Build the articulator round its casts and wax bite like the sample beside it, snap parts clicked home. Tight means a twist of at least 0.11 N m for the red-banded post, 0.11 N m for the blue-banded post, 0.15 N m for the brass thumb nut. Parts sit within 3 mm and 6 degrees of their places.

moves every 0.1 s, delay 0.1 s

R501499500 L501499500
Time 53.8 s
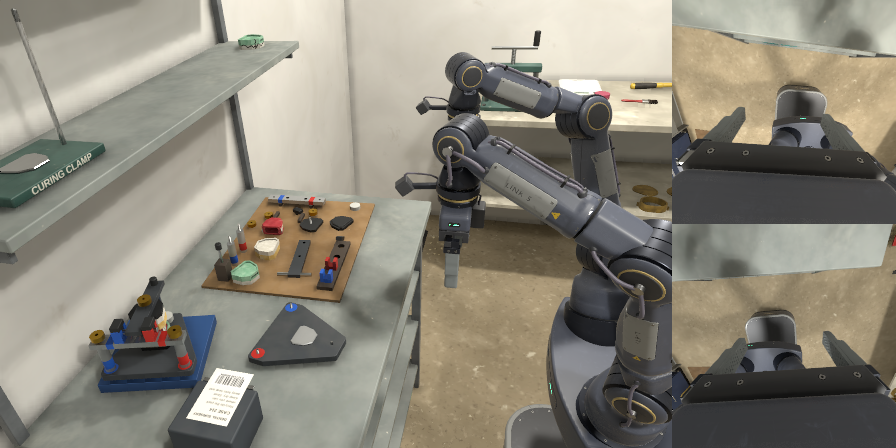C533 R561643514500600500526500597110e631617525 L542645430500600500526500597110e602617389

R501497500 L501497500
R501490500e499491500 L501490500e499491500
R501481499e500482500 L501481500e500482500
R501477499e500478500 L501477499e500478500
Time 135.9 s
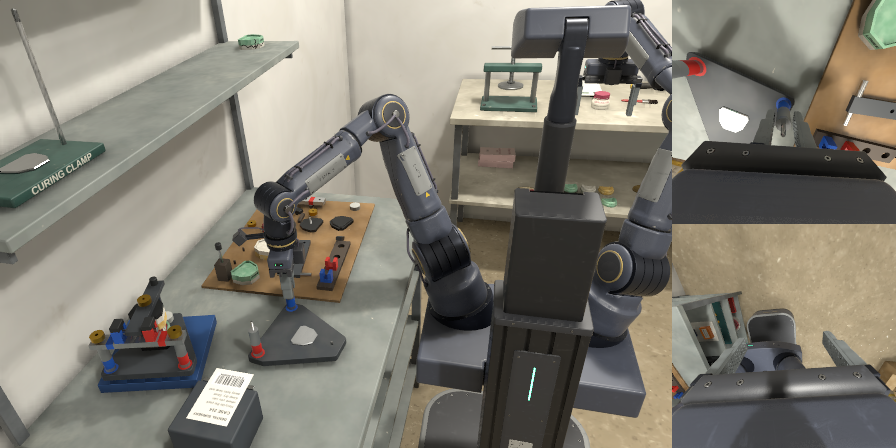C533 R658631559500600500597500474110e669605489 L460690472500600500494500600026e518609520

L501499499501444500500
L501499499500443500500
L500500499500444500500e482522524
L500500499500445500500
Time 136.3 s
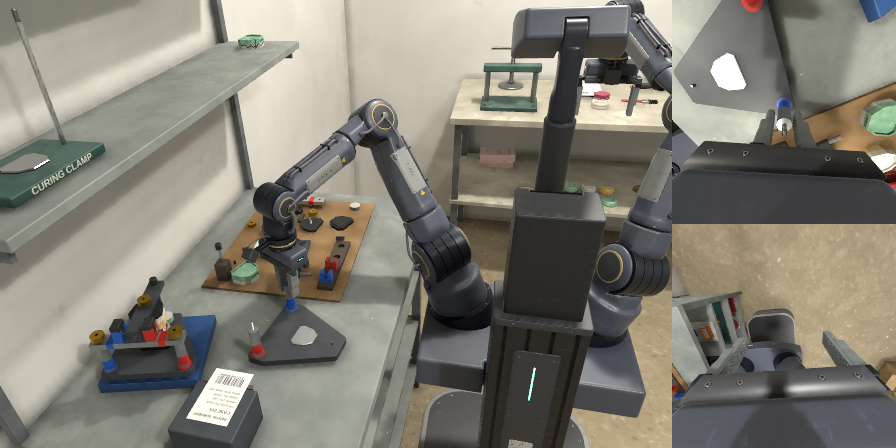C533 R658631559500600500597500474110e669605489 L461690472500600500421500561026e512615528

L500499499500445500500
L500499499500444500500e481525518
L501500499500444500500
L501500499500444500500
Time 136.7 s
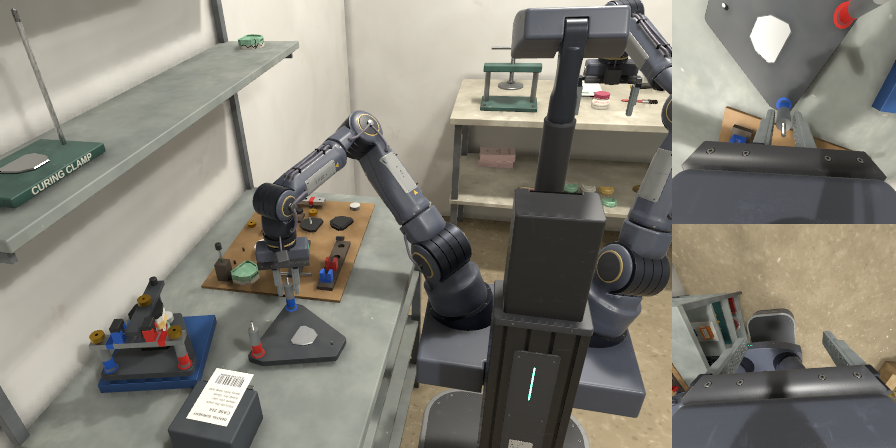C533 R658631559500600500597500474110e669605489 L460690472500600500402500482026e503626537

L501499499500444500500e482527511
L500499500500446500500
L500500500500462500500
hold
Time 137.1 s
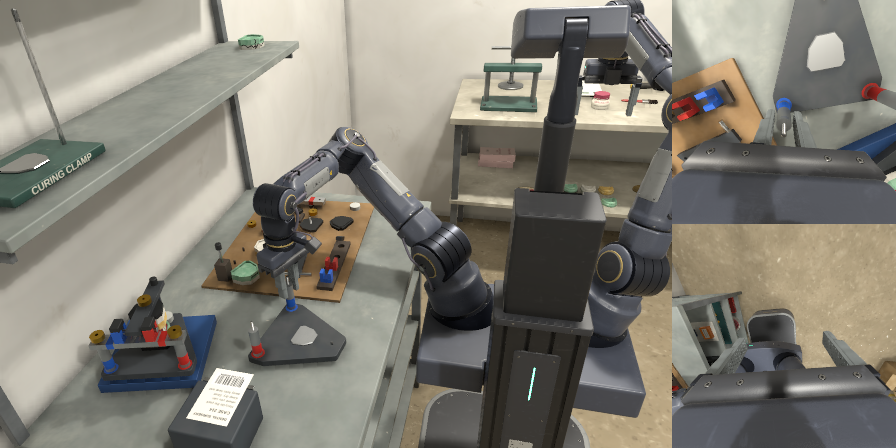C533 R658631559500600500597500474110e669605489 L460690472501600500446500416026e496637541

hold
hold
L501499499500500500487
hold
hold
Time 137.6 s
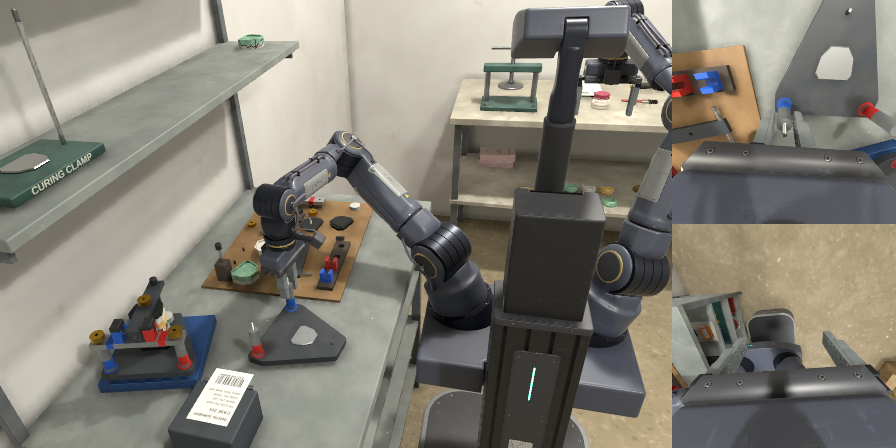C533 R658631559500600500597500474110e669605489 L460690472501600500458500409026e495638542

hold
hold
hold
L501499499501509500500
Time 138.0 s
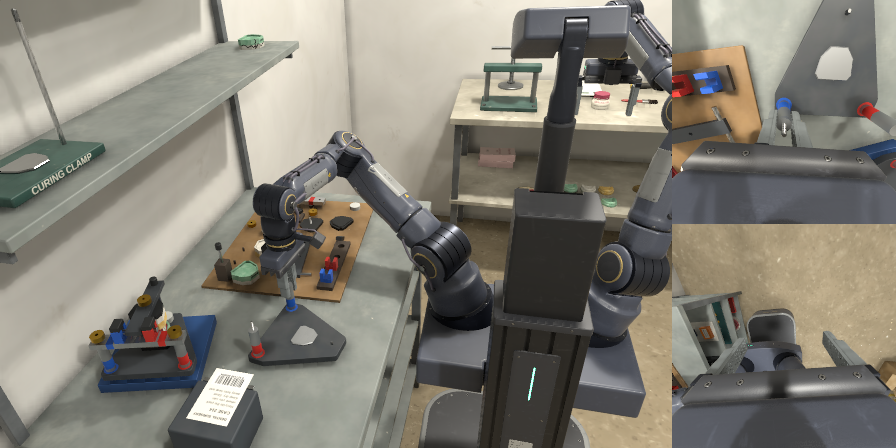C533 R658631559500600500597500474110e669605489 L460690472500600500458500409019e495638542

L501500499501532500492e508487496
L501500499500551500500
L501499499501558500500e518474490
L501499499501559500500
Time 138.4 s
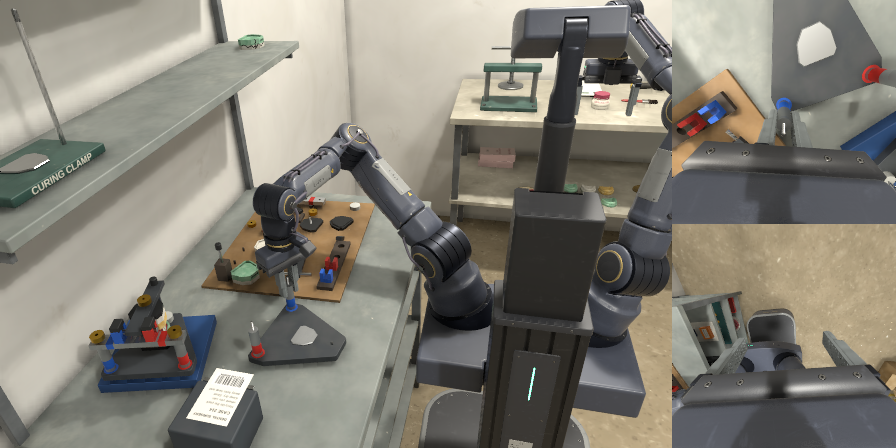C533 R658631559500600500597500474110e669605489 L460690472500600500418500443019e498633540

L500499499501559500500
L501499499501560500500e520473482
L501500499501560500500
L500500499501559500500
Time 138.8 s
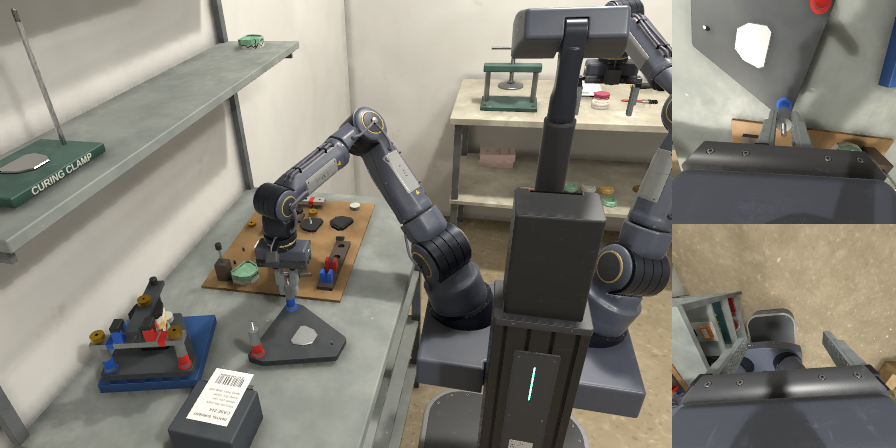C533 R658631559500600500597500474110e669605489 L460690472500600500404500528019e507621534

L500500499500559500500
L500500499500560500500
L500499499501559500500e514485478
L500499499501560500500
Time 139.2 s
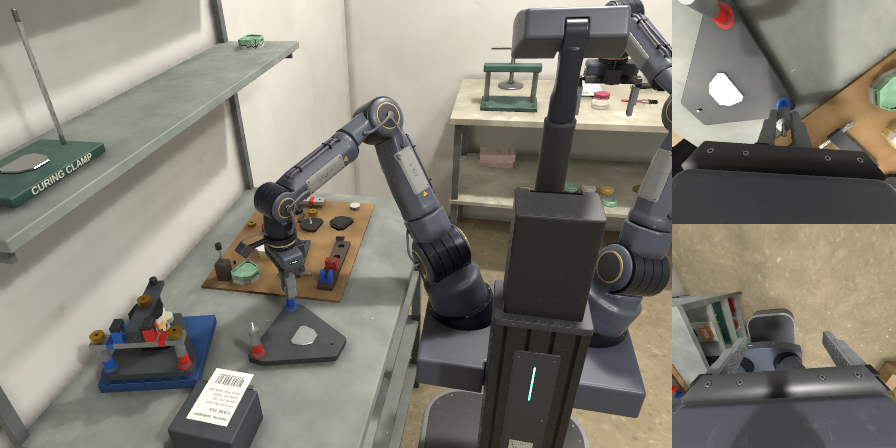C533 R658631559500600500597500474110e669605489 L460690472500600500461500592019e516612524

L500500499500559500500
L500500499500558500500
L500500499500558500500
L500500499500554500500
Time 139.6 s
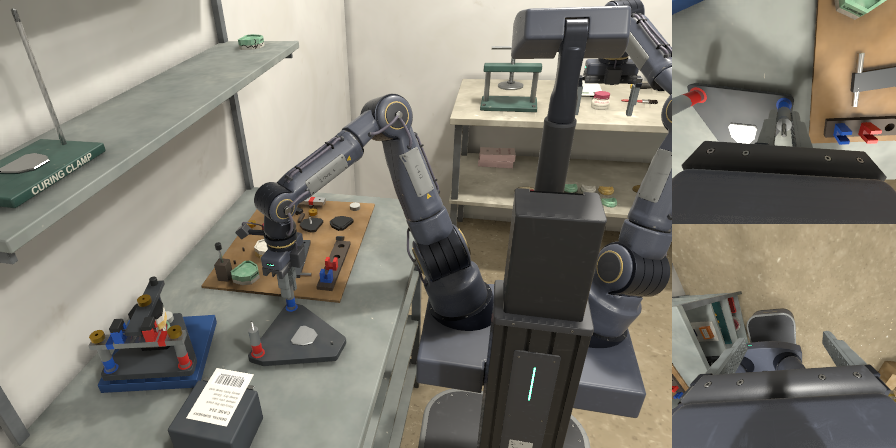C533 R658631559500600500597500474110e669605489 L460690472500600500546500589019e520607517

L500500499500539500500
L500500499500525500500
L500500499500520500500
L500500499500519500500
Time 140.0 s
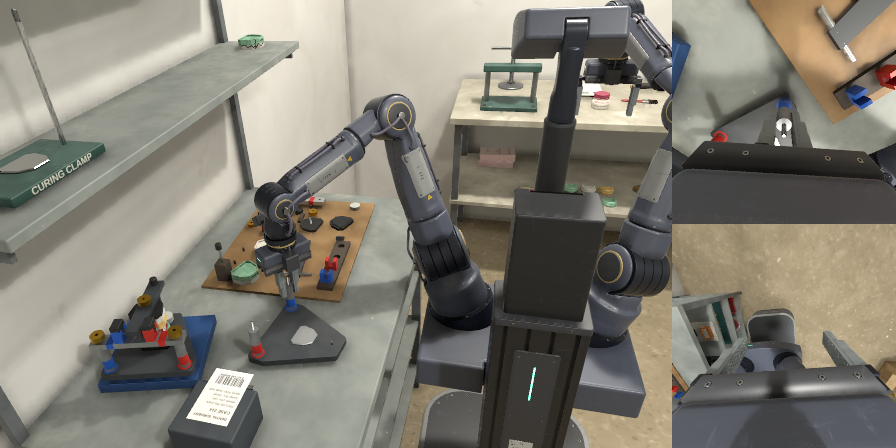C533 R658631559500600500597500474110e669605489 L460690472500600500585500552019e521606514

L500500499500519500500
L500500499500526500500
L500500499500541500500
L500500499500554500500
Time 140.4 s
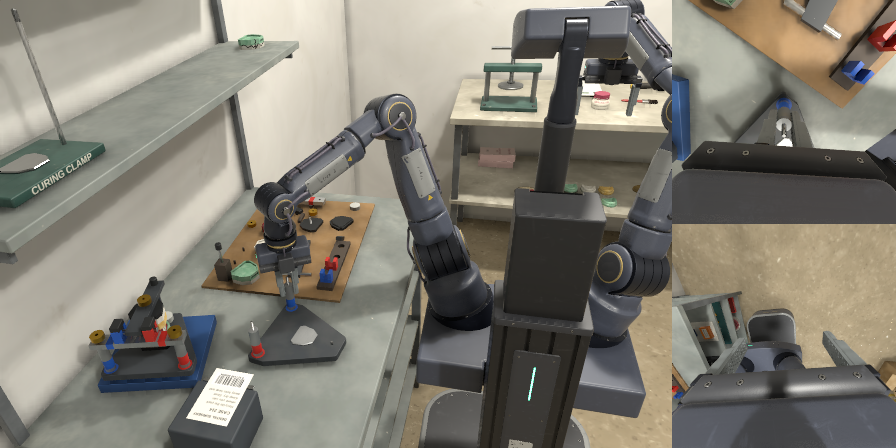C533 R658631559500600500597500474110e669605489 L460690472500600500598500518019e522606513

L500500499500559500500
L500500499500550500500
L500500499500528500500
hold
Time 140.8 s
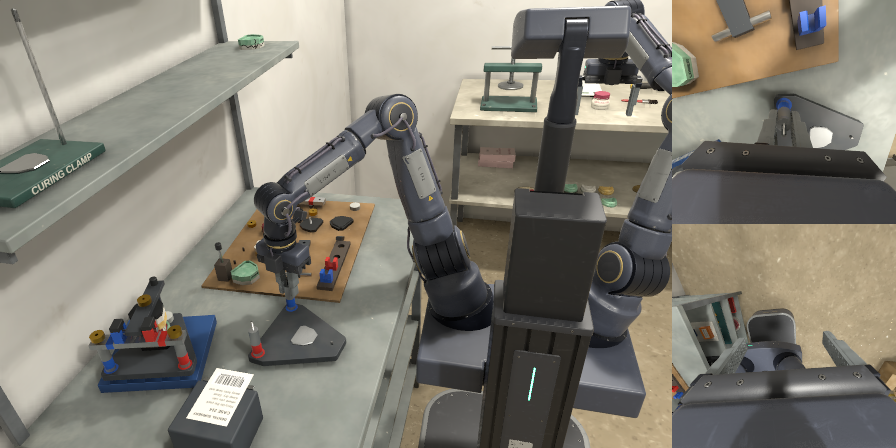C533 R658631559500600500597500474110e669605489 L460690472500600500584500445019e522605512

hold
L500500499500500500510
L500500499500500500507
hold
hold
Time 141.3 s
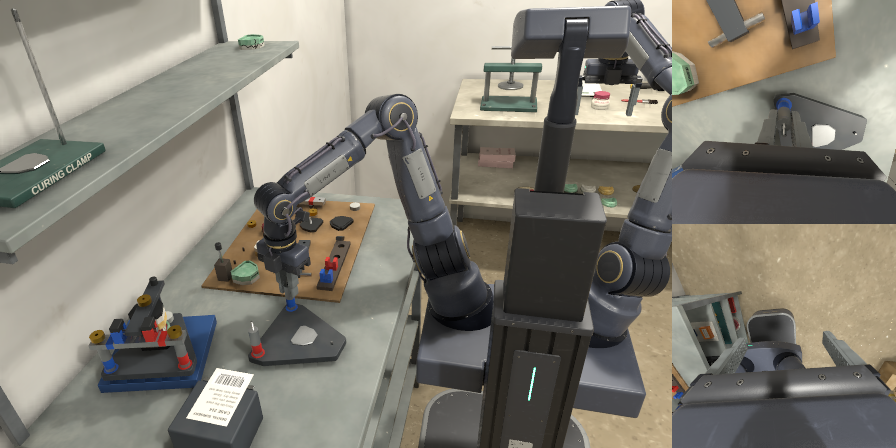C533 R658631559500600500597500474110e669605489 L460690472500600500582500443020e522605512

L501499500500498500500
L501499500500480500500
L501499499500458500500
L500500499500446500500e500500502
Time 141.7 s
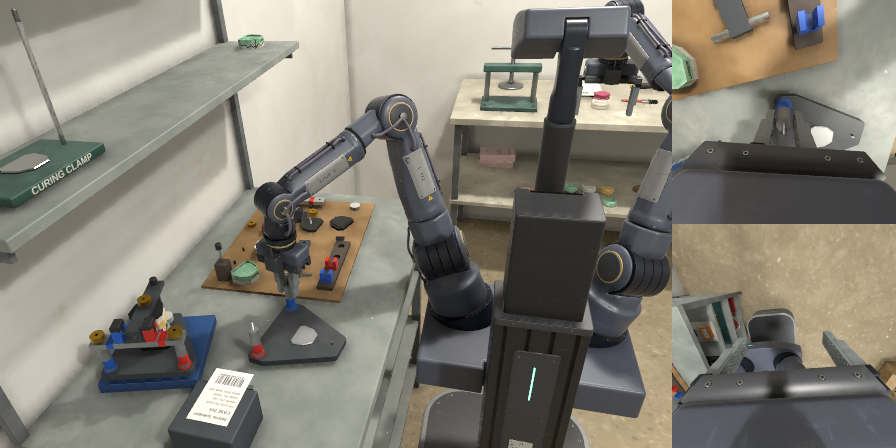C533 R658631559500600500597500474110e669605489 L460690472500600500589500454026e522606512

L500500500500443500500
L501500500500442500500
L501499499500442500500
L500499499500441500500
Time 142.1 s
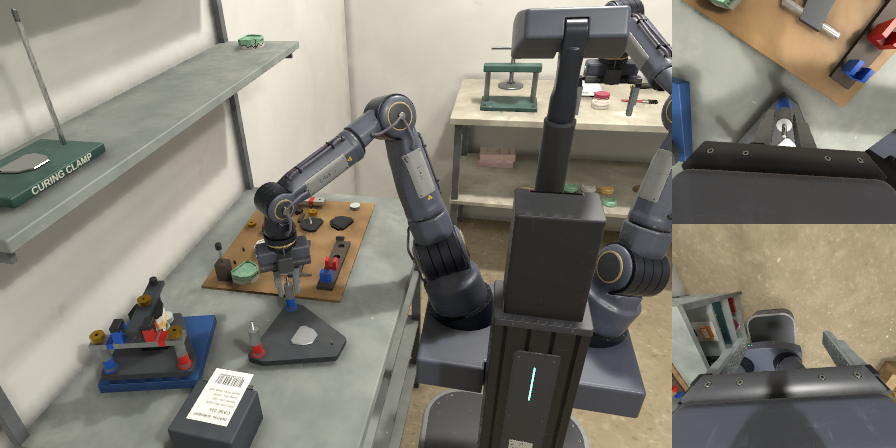C533 R658631559500600500597500474110e669605489 L460690472500600500594500534026e522606514

L500500499500442500500e497502504
L501500499500443500500
L501499500501442500500
L501499500501441500500
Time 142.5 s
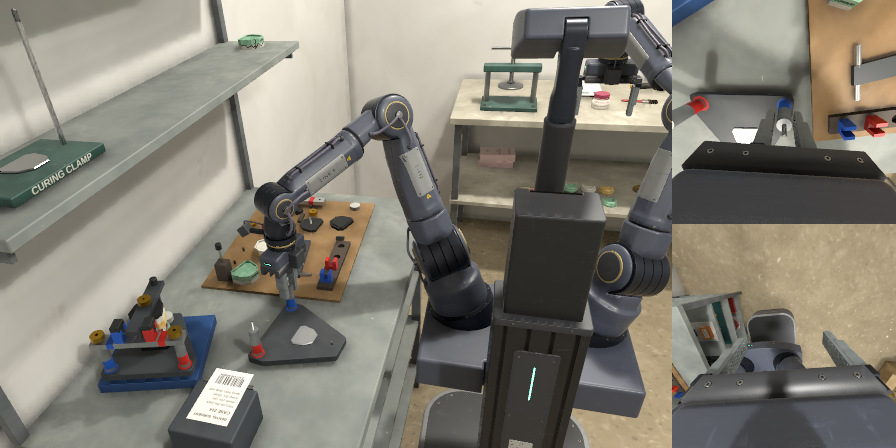C533 R658631559500600500597500474110e669605489 L460690472500600500535500594026e520607517

L500500499500441500500
L500500499500442500500
L500499499500442500500
L500499499500442500500
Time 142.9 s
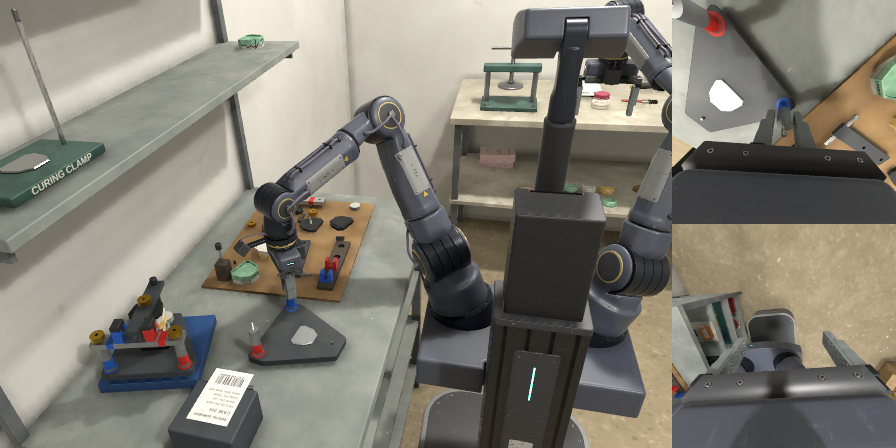C533 R658631559500600500597500474110e669605489 L460690472500600500451500587026e516611524

L501500499500441500500e481522524
L501500500501442500500
L500499499501442500500e479526520
L500499499500443500500
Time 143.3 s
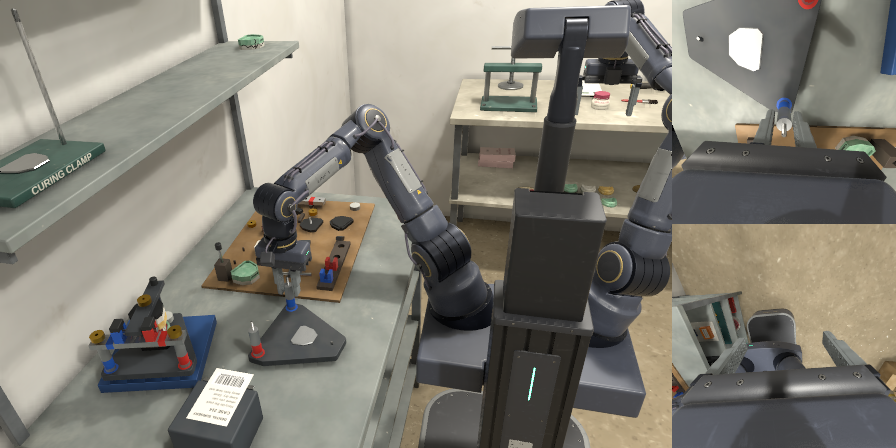C533 R658631559500600500597500474110e669605489 L461690472500600500402500518026e508620533

L500500499500442500500
L501500499500442500500e481527513
L501499499500442500500
L501500499500441500500
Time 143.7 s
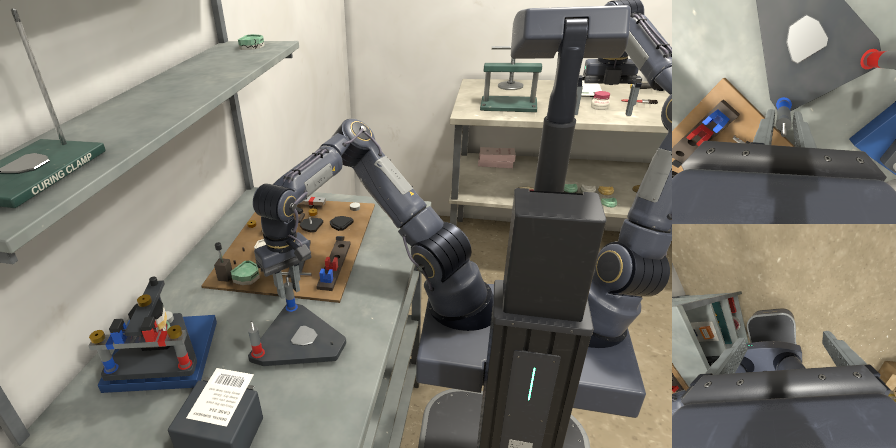C533 R658631559500600500597500474110e669605489 L460690472500600500422500438026e499632540

L501499499500444500500e483526506
L500499499500462500500
L500500499500484500500
hold
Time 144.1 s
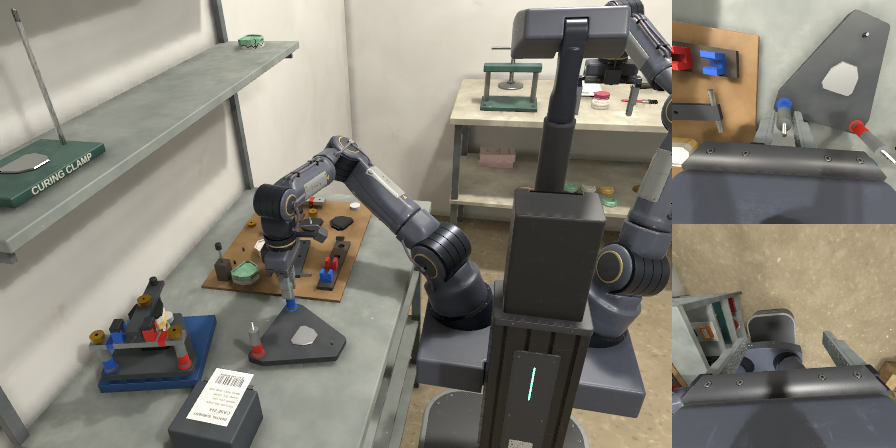C533 R658631559500600500597500474110e669605489 L460690472500600500486500401026e493642542

hold
L501499499500500500486
hold
hold
hold
